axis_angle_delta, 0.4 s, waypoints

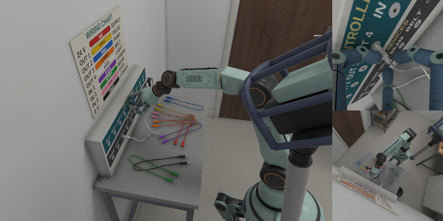R 644 -4 164, 70 19 -69, -67 -17 -72, 23, tips 0 -19 133, 17 10 132, -17 10 132. Base. Camera 131 664 829, 35 -68 -64, -89 -45 -2

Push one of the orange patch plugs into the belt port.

position: -1.1 -0.3 0.3; rotation: -0.45 -0.53 0.72 0.7; index: 0.0 0.0 0.1; middle: 0.0 0.0 0.0
base: 0.0 0.0 0.0
